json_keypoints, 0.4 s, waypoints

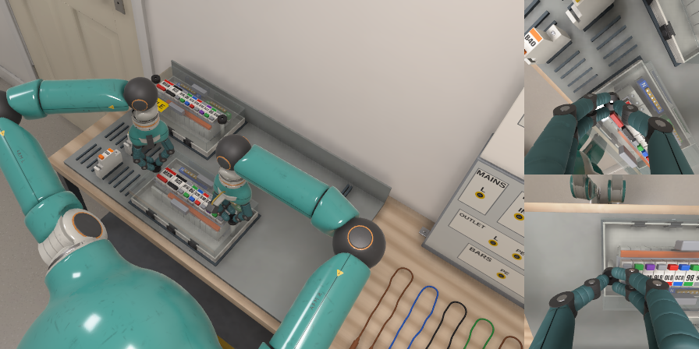R 396 94 112, 0 1 -100, -13 99 1, 3, tips 0 -13 146, 12 8 146, -12 8 146. L 380 343 111, 0 -1 -100, 82 -57 1, 3, tips 0 11 145, 12 -10 146, -12 -10 146. Base. Camera -75 -328 1126, 48 35 -80, 65 -76 6
{"right": {"points": [395.9, 93.1, 232.3, 397.4, 82.6, 112.2, 394.3, 105.6, 112.4], "thumb": [0.0, -12.5, 145.6], "index": [11.5, 8.0, 145.8], "middle": [-11.5, 7.6, 145.8]}, "left": {"points": [379.6, 344.3, 231.1, 389.8, 336.3, 111.2, 370.6, 349.6, 111.0], "thumb": [0.0, 10.8, 145.1], "index": [11.5, -9.6, 146.2], "middle": [-11.5, -9.9, 146.3]}, "base": [0.0, 0.0, 0.000]}

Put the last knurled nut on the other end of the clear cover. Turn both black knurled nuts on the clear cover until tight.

{"right": {"points": [398.4, 94.3, 224.9, 388.8, 85.6, 104.8, 408.1, 103.8, 104.9], "thumb": [0.0, -9.0, 144.6], "index": [11.5, 14.6, 148.8], "middle": [-11.5, 15.2, 148.8]}, "left": {"points": [381.5, 343.9, 223.5, 380.5, 329.6, 103.6, 380.2, 355.8, 103.4], "thumb": [0.0, 12.0, 147.0], "index": [11.5, -11.5, 148.2], "middle": [-11.5, -9.8, 146.5]}, "base": [0.0, -0.1, 0.000]}
